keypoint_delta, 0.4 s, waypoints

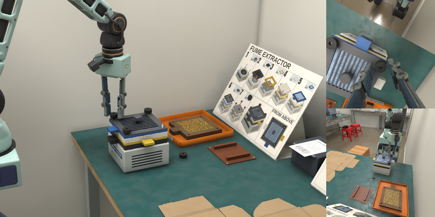R -147 649 1546, 0 100 0, -91 0 41, 35. Base. Camera 806, 0 38 92, 100 -1 0

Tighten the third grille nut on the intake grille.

R499501500499500547502500452 B500500500
